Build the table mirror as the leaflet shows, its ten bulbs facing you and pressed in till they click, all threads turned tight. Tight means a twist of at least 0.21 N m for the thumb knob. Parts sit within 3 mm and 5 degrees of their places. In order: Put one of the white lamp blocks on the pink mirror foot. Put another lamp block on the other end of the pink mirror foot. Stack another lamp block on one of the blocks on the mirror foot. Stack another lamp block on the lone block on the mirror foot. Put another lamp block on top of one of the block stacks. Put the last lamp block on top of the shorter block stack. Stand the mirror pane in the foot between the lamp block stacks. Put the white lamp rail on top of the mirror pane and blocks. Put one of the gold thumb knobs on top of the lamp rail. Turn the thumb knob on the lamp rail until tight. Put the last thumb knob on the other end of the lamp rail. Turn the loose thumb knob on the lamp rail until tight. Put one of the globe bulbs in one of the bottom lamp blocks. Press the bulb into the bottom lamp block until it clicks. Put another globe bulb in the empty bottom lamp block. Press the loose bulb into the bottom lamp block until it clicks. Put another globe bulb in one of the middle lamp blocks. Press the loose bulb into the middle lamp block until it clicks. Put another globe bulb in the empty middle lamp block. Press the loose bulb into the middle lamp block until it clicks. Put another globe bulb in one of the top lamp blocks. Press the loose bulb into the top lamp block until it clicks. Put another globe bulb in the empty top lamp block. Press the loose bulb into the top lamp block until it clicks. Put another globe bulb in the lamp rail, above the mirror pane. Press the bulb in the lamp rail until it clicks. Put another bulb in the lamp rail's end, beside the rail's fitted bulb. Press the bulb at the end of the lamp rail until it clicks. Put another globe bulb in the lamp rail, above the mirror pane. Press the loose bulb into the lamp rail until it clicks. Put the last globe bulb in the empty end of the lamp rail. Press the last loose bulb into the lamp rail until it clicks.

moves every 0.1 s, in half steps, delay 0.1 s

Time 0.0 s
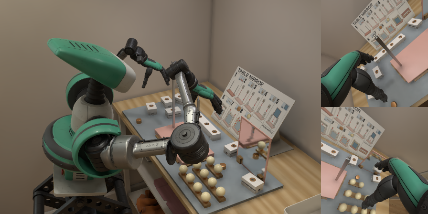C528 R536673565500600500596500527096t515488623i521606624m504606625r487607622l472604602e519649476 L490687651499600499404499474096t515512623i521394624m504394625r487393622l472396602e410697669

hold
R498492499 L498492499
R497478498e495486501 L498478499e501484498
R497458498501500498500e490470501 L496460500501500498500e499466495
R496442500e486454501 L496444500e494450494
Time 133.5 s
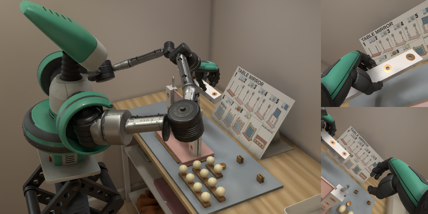C528 R546651577524597509576476560025t515527625i524567626m506567625r490540566l479539559e514633471 L539680654526596496415521453039t516480624i521427625m504427625r487428621l473429609e424669657

R551468400501484487500 L443396458530494459500
R542476416501486489500 L443412451529498456500t499471492l499501500
R529484443501492494500 L449426449528500456500
R515494474500496496500 L455444446526504455500
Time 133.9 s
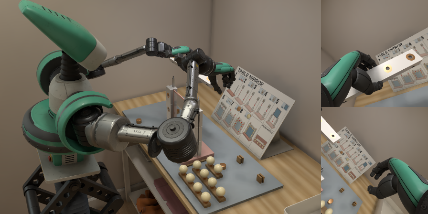C528 R556645558530594514567469567025t515527625i524567626m506567625r490540566l479539559e507635455 L529660646553583517428554457039t516481624i521427625m504427625r487428621l472430609e412668660

L461460442524510454500
L465476437522516453500l500502500
L470490433521520455500
L475504431519522454500e455538488
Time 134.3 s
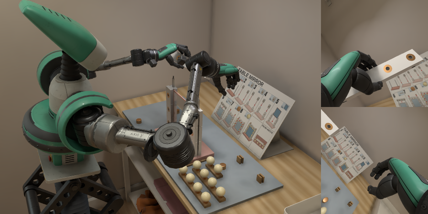C528 R557645557531594514566468568025t515527625i524567626m506567625r490540566l479539559e507636455 L523652637575562523445578470039t516481624i521427625m504427625r487428621l472430609e404671660

L480514429519524456500e461546479
L483522428517526455500e467558471
L484526431516526457500
L487540434517524459500e477566456
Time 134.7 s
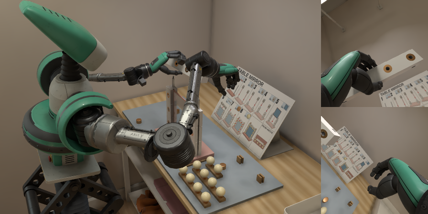C528 R557645557532594514566468568025t515527625i524567626m506567625r490540566l479539559e507636455 L519654620595529514472595490039t516481624i521427625m504427625r487428621l472430609e395684655

L491544449514520469500e485544466
L495544469509512482500e491522481
L499530488503506493500
L499512497t499471492i499515497r501504499l501501500
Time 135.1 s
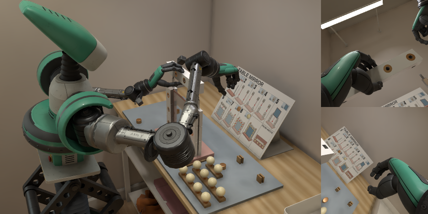C528 R557645557531594514566468568025t515527625i524567626m506567625r490540566l479539559e507636455 L517662611599511504489599499039t516481624i521427625m504427625r487428621l472430609e393690650

hold
hold
hold
hold
hold
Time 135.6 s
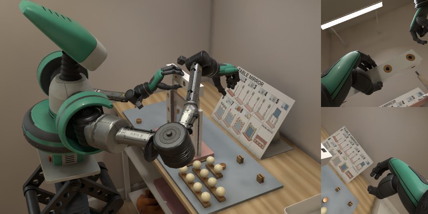C528 R557645557531594514566468568025t515527625i524567626m506567625r490540566l479539559e507636455 L517663611599511504489599500039t516481624i520427625m504427625r488428621l472430609e393690650

L499502502501500498500
L499504502504500497500
L497508501505498498500
L497508501505498498500
L497510501
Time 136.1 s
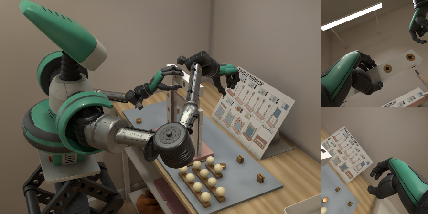C528 R557645557531594514566468568025t515527625i524567626m506567625r490540566l479539559e507636455 L517664611599510505490600502039t516481624i520427625m504427625r488428621l472430609e392690650

L499510502
L500510500
L500510500
L498510499
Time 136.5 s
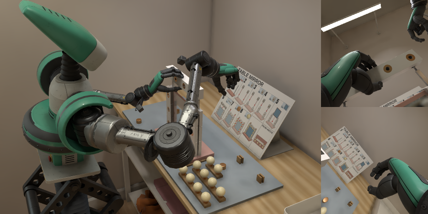C528 R557645557531594514566468568025t515527625i524567626m506567625r490540566l479539559e507636455 L517666611599509505491600503039t516481624i520427625m504427625r488428621l472430609e392690649

L498510499
L500510500
L500510500
L500512500
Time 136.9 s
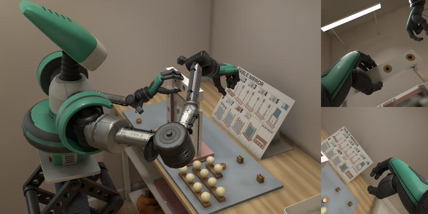C528 R557645557531594514566468568025t515527625i524567626m506567625r490540566l479539559e507636455 L517668612599509505491600503039t516481624i520427625m504427625r488428621l472430609e392690649

L498512499
L498508499
L500506500
hold
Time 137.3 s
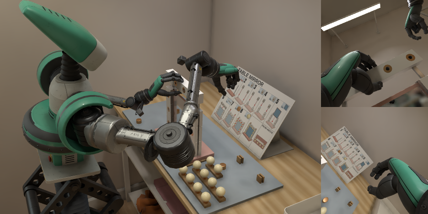C528 R557645557531594514566468568025t515527625i524567626m506567625r490540566l479539559e507636455 L517671611599509505491600503039t516481624i520427625m504427625r488428621l472430609e392691649

hold
hold
L500506500t498471492m501508498r500503500l501502499
L498516499
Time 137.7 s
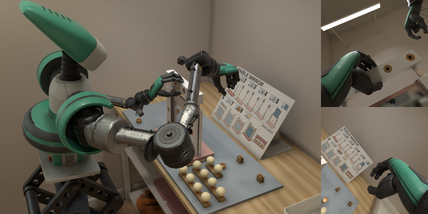C528 R557645557531594514566468568025t515527625i524567626m506567625r490540566l479539559e507636455 L517671612599509505491600503039t516481624i520427625m504427625r488428621l472430609e392691649

L498526499
L500530500
L500526500
L500518500
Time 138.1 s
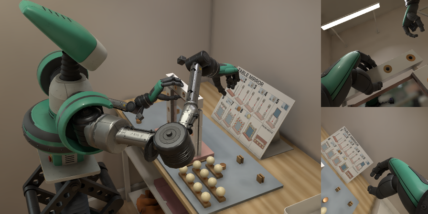C528 R557645557531594514566468568025t515527625i524567626m506567625r490540566l479539559e507636455 L517677611599509505491600503039t515481624i520427625m504427625r488428622l472430609e391691648

L500514500
L500510500r500504499l500501500
hold
hold
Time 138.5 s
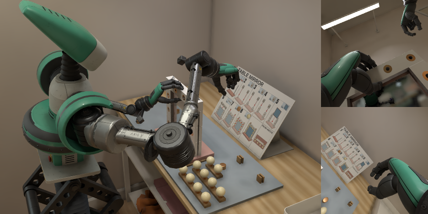C528 R557645557531594514566468568025t515527625i524567626m506567625r490540566l479539559e507636455 L517679611599509505491600503039t515481624i520427625m504427625r487428622l472430609e391692648

hold
Re503508504
Re507526508
Re514546518
Re514550522
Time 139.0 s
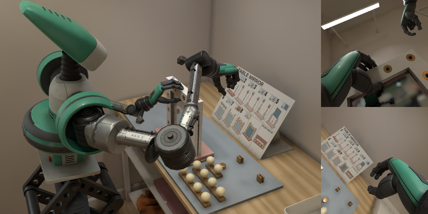C528 R557645557532594514566468568025t515527625i524567626m506567625r490540566l479539559e508640456 L517679611599509505491600503039t515481624i520427625m504427625r487428622l472430609e391692648

Re514554527
Re512556530
Re512562536
Re510562540
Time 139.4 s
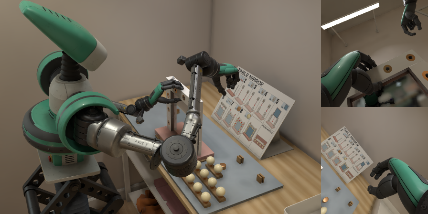C528 R557645556531594514566468568025t515527625i524567626m506567625r490540566l479539559e511652462 L517679611599509505491600503039t515481624i520427625m504427625r487428622l472430609e391692648

R499500502e508562548
Re507566556
Re504564562
Re499564568
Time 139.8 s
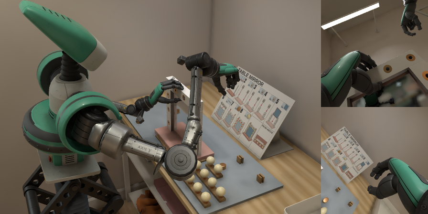C528 R557645557531594514566468568025t515527625i524567626m506567625r490540566l479539559e512661469 L517679611599509505491600503039t515481624i520427625m504427625r487428622l472430609e391692648

Re496560575
Re493544561
hold
hold
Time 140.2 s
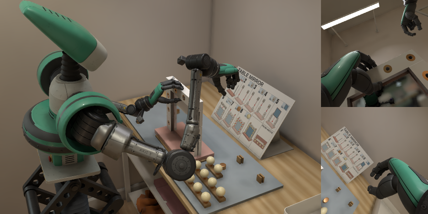C528 R557645557531594514566468568025t515527625i524567626m506567625r490540566l479539559e511674483 L517679612599509505491600503039t515481624i520427625m504427625r487428622l472430609e391692648

hold
Ri500501500
Rt500493501i500509502m500504501r500500503l500500501
Rt500480502i499522503m500516503r499498518l501496509
Rt500468500i498531500m499530502r497519546l499505533
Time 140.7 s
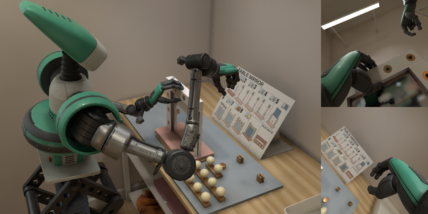C528 R557645557532594514566468568033t515523625i524573627m506569626r490539568l479539560e511674483 L517679612599509505491600503039t515481624i520427625m504427625r487428622l472430609e391692648

Rt500469497i497528496m498528500r497556551l496534547
Rt500480496m498523497r498561534l490562533
Ri499507498r500546508l493555510
Rl497533493
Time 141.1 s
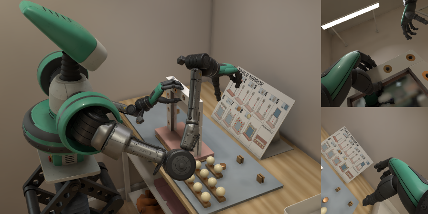C528 R557645557532594514566468568096t515490623i521604625m504602626r487594624l472584610e511674483 L517679611599509505491600503039t515481624i520427625m504427625r487428622l472430609e391692648

Rr500509498l501513494
Rm500501500
Lt499471492r501504499l499501500
hold
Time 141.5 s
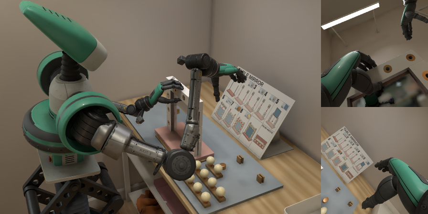C528 R557645557532594514566468568096t515488623i521606624m504606625r487607621l472604602e511674483 L517679611599509505491600503039t515481624i520427625m504427625r487428622l472430609e391692648

Rt500510501i500492501m500494500r500494500l500497502 Lt499484497i500508499m500505499r500502500l500501500
Rt500516501i500487501m500489500r500489500l500492504 Lt500498500i500501500m500501500r499500500l501500500
Rt500516501i500486500m500488500r500488500l500492504 Lt500501500i500499500m500499500r500499500l501499500
Rt500514500i500488500m500488500r500488500l500493504 Lt500501500i500498500m500498500r500498500l500498500
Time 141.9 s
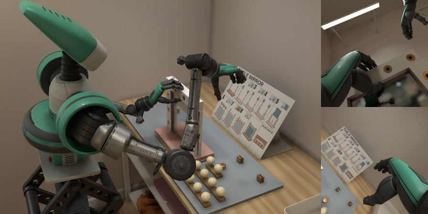C528 R557645557532594514566468568077t515503624i521592625m504596625r488597621l472598606e511674483 L517679612599509505491600503042t515483625i520426626m504427626r487428622l472430609e391692648

Rt500514500i500488500m500488500r500488500l500494503 Lt500501500i500498500m500497500r500497500l500497500
Rt500512500i500487500m500488500r500488500l501493503 Lt500501500i500497500m500497500r500497500l500497500
Rt500506500i500494500m500488500r500488500l500489502 Lt499506500i500493500m500493500r500492500l500489500
Rt500503500i500495500m500495500r500495500l500488501 Lt499508500i500491500m500491500r500490500l501489500
